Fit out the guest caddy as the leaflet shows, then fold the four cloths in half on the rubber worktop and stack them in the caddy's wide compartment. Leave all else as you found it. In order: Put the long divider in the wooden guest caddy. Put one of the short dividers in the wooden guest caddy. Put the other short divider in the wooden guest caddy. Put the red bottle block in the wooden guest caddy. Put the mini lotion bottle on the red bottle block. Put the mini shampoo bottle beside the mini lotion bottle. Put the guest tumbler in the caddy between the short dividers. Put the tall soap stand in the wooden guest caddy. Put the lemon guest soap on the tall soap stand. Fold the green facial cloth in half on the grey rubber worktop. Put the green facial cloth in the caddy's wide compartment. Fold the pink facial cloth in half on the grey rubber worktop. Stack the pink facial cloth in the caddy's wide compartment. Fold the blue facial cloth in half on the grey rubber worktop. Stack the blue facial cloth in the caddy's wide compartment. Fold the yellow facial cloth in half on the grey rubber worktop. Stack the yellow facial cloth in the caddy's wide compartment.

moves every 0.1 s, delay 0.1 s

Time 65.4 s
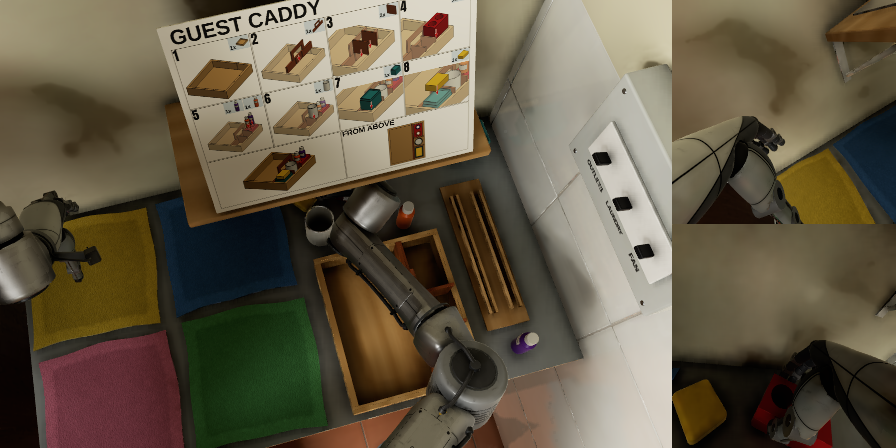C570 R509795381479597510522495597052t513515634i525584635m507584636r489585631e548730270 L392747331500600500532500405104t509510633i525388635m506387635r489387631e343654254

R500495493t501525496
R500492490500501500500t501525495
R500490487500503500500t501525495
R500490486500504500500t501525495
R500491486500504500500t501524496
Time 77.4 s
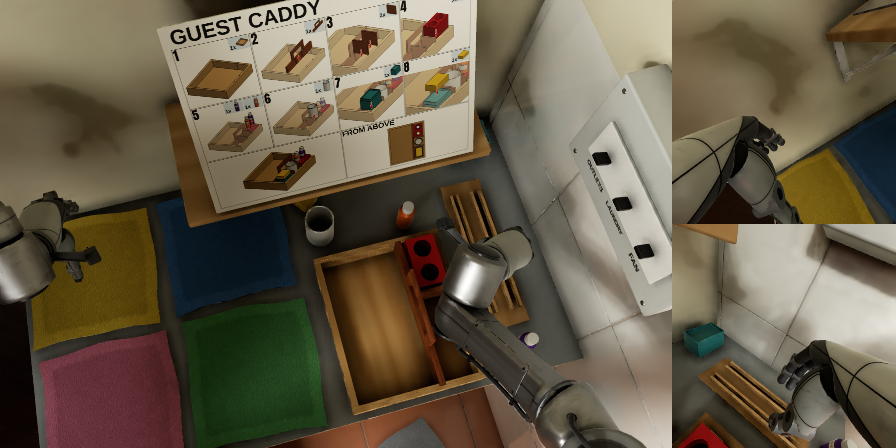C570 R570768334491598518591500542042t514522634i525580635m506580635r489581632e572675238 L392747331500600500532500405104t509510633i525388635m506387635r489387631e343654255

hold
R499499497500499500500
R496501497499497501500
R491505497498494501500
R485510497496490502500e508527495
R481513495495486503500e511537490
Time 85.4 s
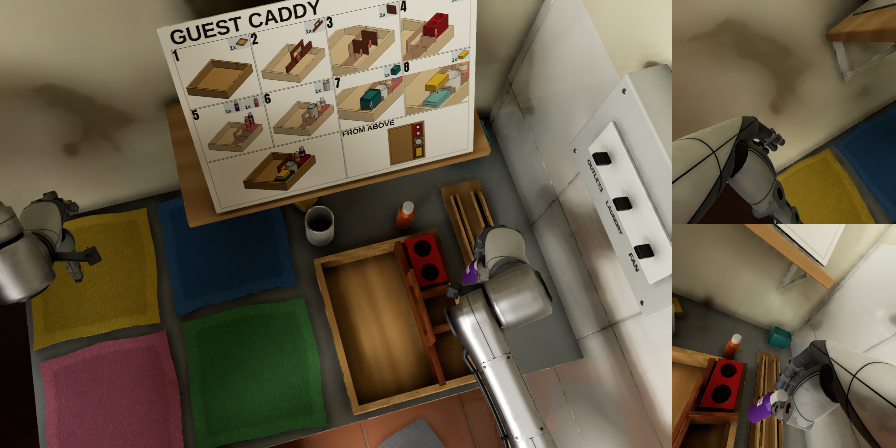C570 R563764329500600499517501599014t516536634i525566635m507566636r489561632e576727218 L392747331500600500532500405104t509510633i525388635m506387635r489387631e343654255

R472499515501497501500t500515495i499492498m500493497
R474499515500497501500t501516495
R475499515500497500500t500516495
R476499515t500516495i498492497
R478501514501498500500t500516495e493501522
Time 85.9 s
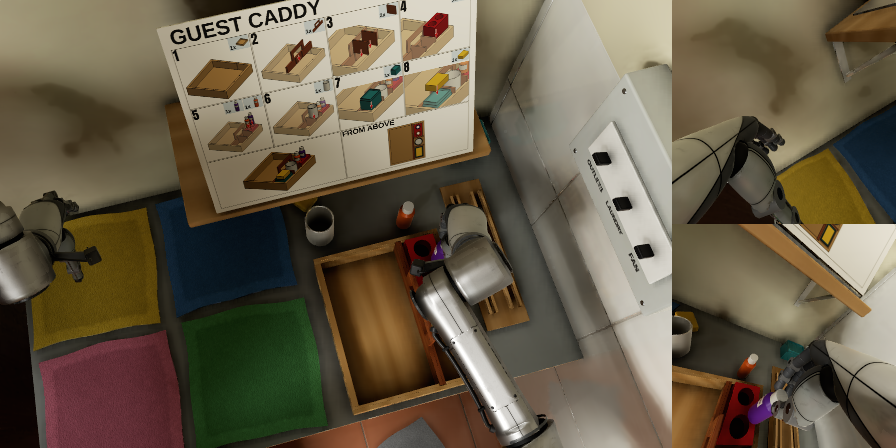C570 R549765339500600499512501599013t516536634i526566635m507566636r489561632e573728229 L392747331500600500532500405104t509510633i525388635m506387635r489387631e343654255

R483504511t501515495m499492497
R489507507t500514496i499493498m499493497
R494505503t500512496i499494498
Rt500510497i499495498m500494497
Rt500510497
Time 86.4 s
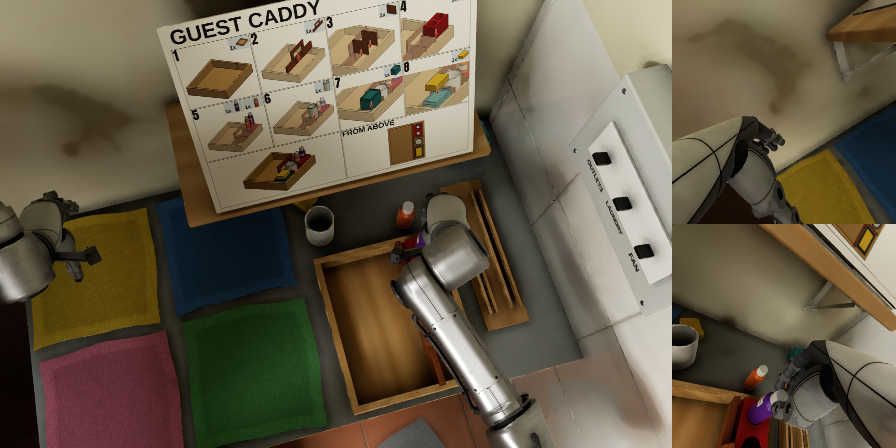C570 R544768343500600500511500599013t516536634i525566635m506566635r489561632e571729234 L392747331500600500532500405104t509510633i525388635m506387635r489387631e343654255

Rt500511497
Rt500511497i499495499
Rt500511497
Rt500511497
Rt500511497
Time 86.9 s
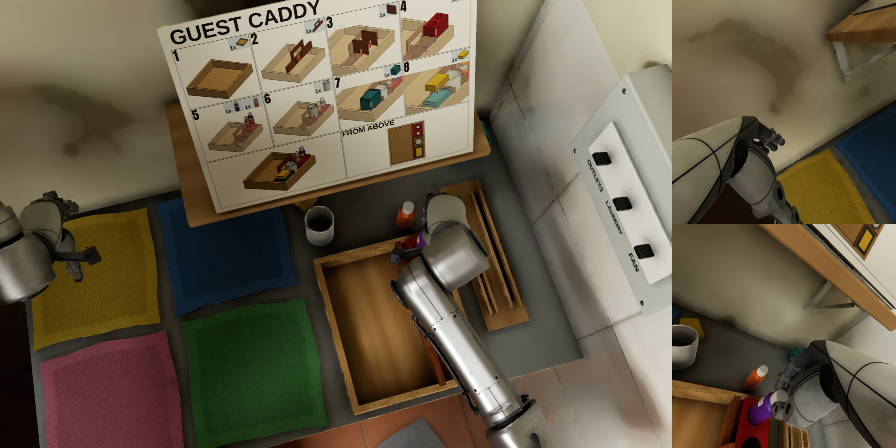C570 R544768343500600500511500599014t516536634i525566635m506565635r489561632e571729234 L392747331500600500532500405104t509510633i525388635m506387635r489387631e343654255

Rt500511497
Rt500511497
R499499498t500511497
R499501498t500511497
R500503498t499511497
R500504498t499511497
R499504498t499511497
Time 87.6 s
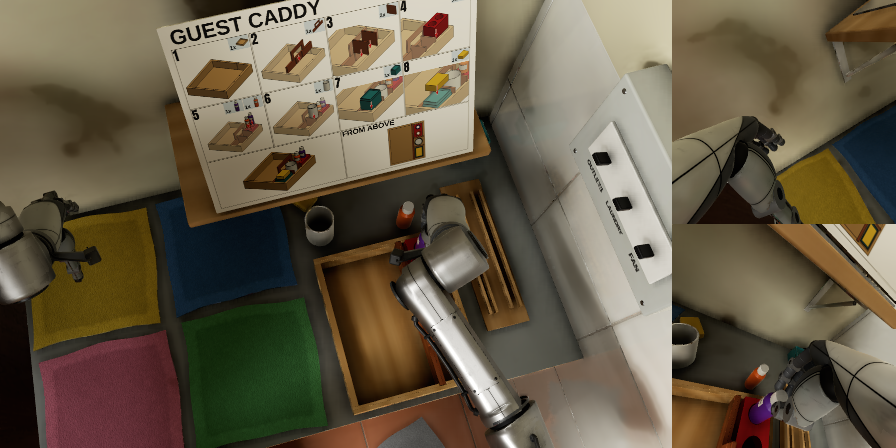C570 R544769343500600500511500599014t516535634i525566635m506565635r489561632e570730233 L392747331500600500532500405104t509510633i525388635m506387635r489387631e343654255

R499504499t499511497
R499504499t499511497
R499505499t499511497
R500505498t499511497
R500504498t499511497
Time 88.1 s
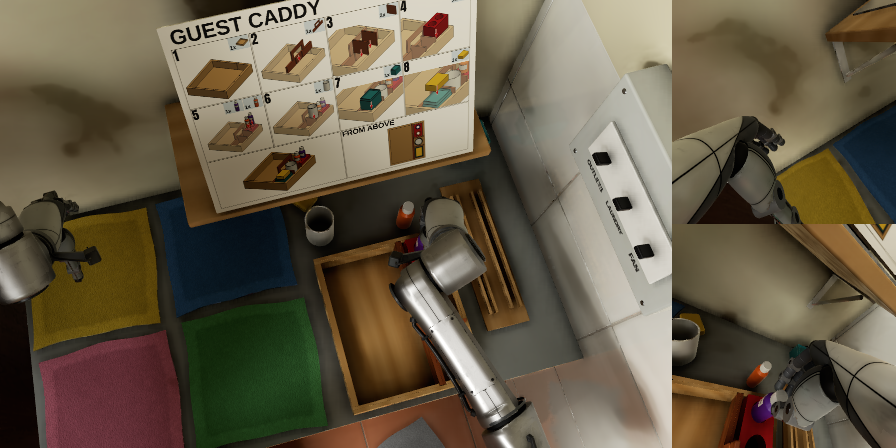C570 R544773343500600500511500599014t516535634i525566635m506565635r489561632e570732233 L392747331500600500532500405104t509510633i525388635m506387635r489387631e343654255

R499504498t499511497
R499505498t499511497
R499504499t499511497
R499502499t499511497
Rt499513496i499494498
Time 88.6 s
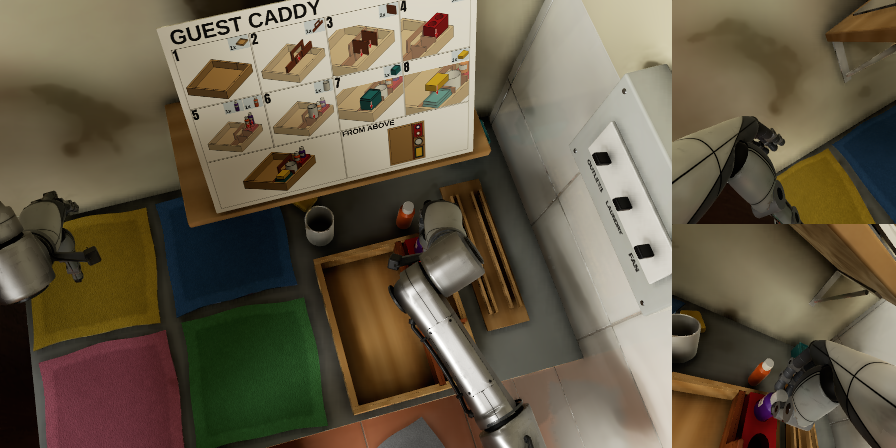C570 R544775343500600500511500599014t516535634i525566635m506565635r489561632e569733233 L392747331500600500532500405104t509510633i525388635m506387635r489387631e343654255

Rt499515496i499493498
Rt499516495i499492497m500494498
Rt499516495
Rt499513496i499494498m500495498
Rt500505499i499498500m500498500
R500499499t500499500i500501500m500501500
Rr500501500
Rt500499500i500501500r500502500
Ri500501500m500501500
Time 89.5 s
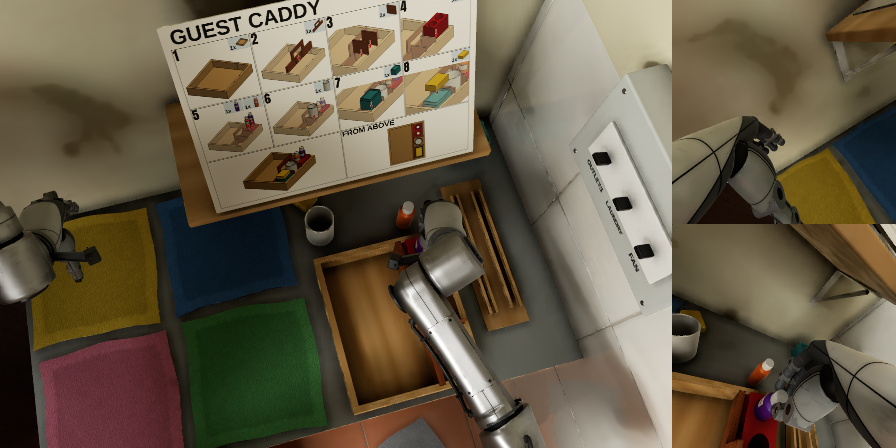C570 R544775343500600500511500599017t516534635i525567635m506567635r489561632e569733233 L392747331500600500532500405104t509510633i525388635m506387635r489387631e343655255

Rt500498500i500503500m500503500r500503500
Rt499493499i500507500m500508500r500508500
Rt499492499i500508500m500508500r500509499
Rt499495499i500505500m500505500r500509500
Rt500498500r500506500
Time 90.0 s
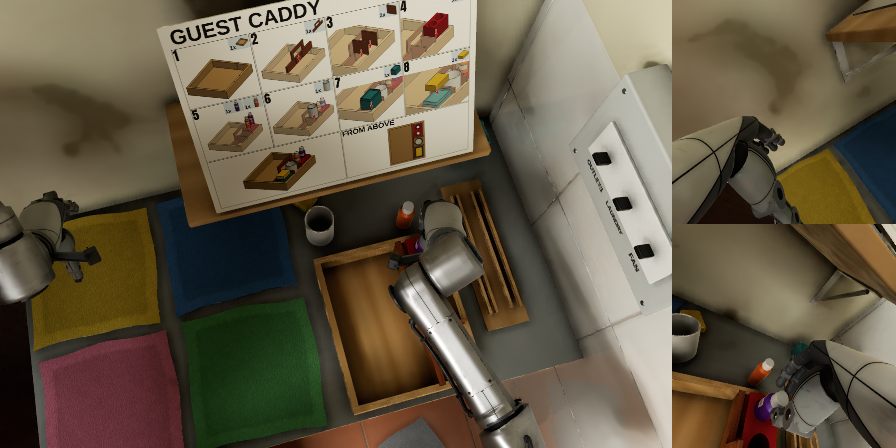C570 R544775343500600500511500599032t515526634i525575635m506575635r489571631e569734233 L392747331500600500532500405104t509510633i525388635m506387635r489387631e343654255

Rr500504500
hold
Rm501500500
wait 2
R500492498
R500486498
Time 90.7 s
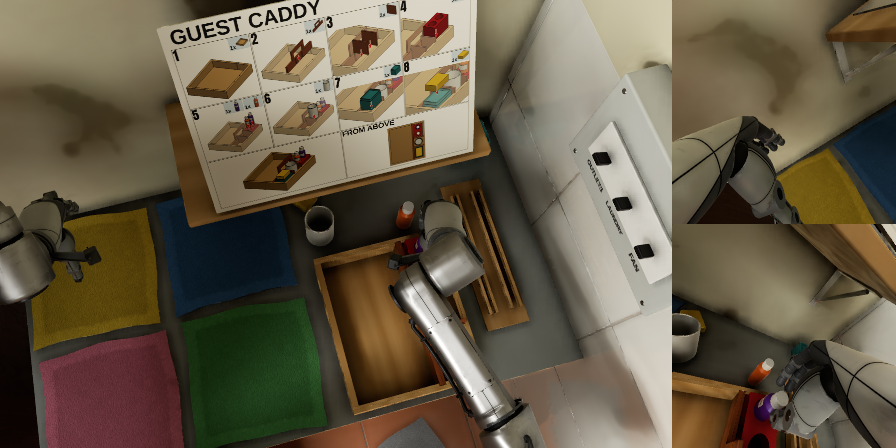C570 R544774343500600500511500599032t515526634i525575635m507575635r489575631e569733233 L392747331500600500532500405104t509510633i525388635m506387635r489387631e343654255

R499485499500499500500
R498487501501498500500t500499500i500501500m500501500r500501500
R496491508502496500500
R493497515503494500500i500502500m500502500r500502500
R491499520503493500500t500499500
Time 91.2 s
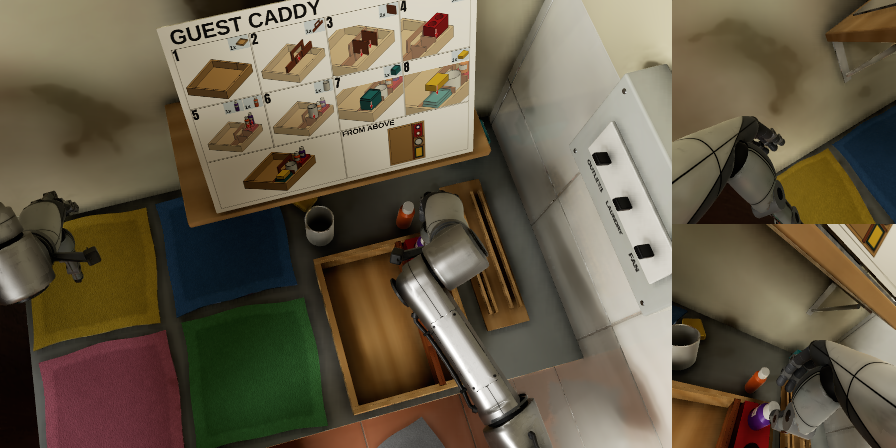C570 R543769347500600503505497600034t514525634i525576635m507576635r489576631e569731236 L392747331500600500532500405104t509510633i525388635m506387635r489387631e343654255

R491500521503493500500
R492502519501494500500
R492506517499495500500t500499500
R493511516498495500500
R494516514498495500500
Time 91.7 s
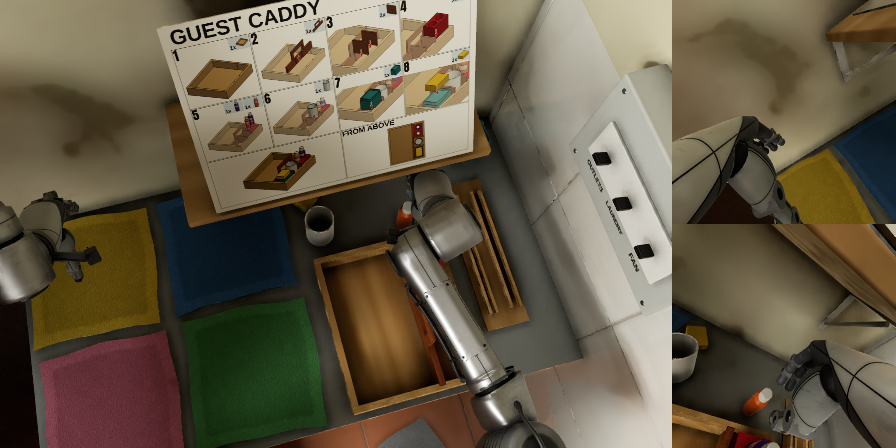C570 R539773358500600502493498600036t514525634i525577635m507577635r489578631e564732246 L392747331500600500532500405104t509510633i525388635m506387635r489387631e343654254

R495518510499496500500
R496518506499497500500
R498518503
R499518501
R499516500t500503500m500499500
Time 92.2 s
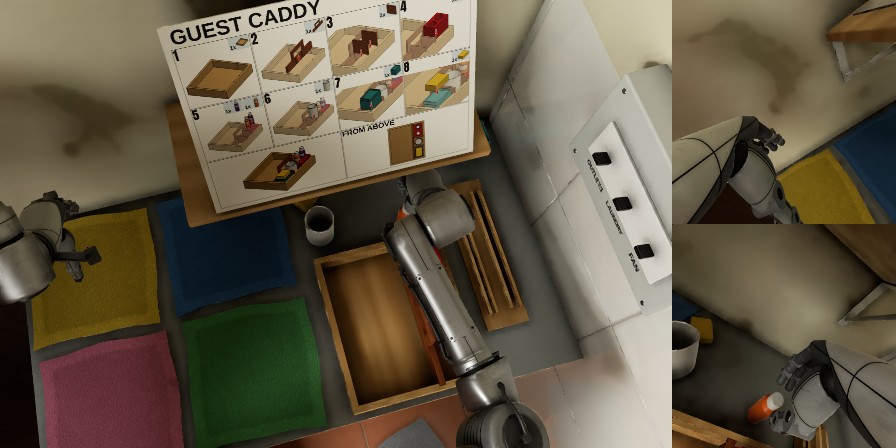C570 R537784362500600500489500599036t514524634i525577635m507577635r489578631e560736250 L392747331500600500532500405104t509510633i525388635m506387635r489387631e343654254

R499511499t500501500m499500500
R499505499t500503500m500499500
Rt500499500m500501500
hold
R499498498500499499500
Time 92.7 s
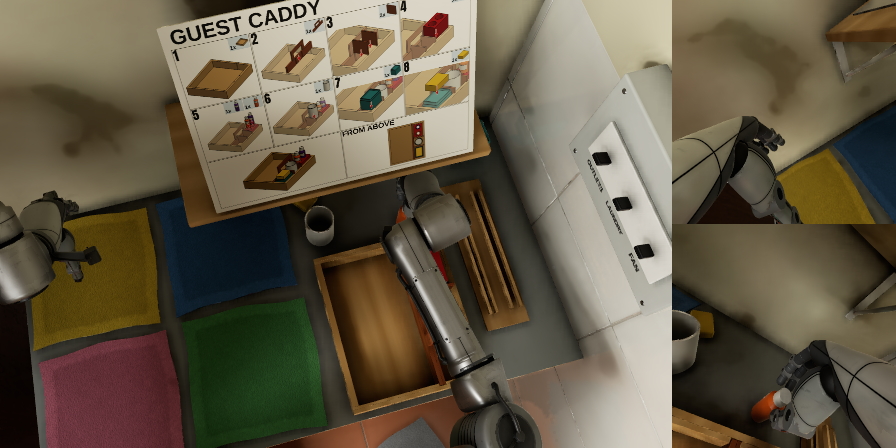C570 R537787362500600500489500599035t514526634i525577635m507577635r489578631e559738250 L392747331500600500532500405104t509510633i525388635m506387635r489387631e343654254

hold
R499498498500500500500m500499500
Rt500501500r500498500
R500499499t501504500i500496500m500495500r500495500
Rt501508500i500493500m500492500r500492500
Rt502510500i500490500m500490500r500490500
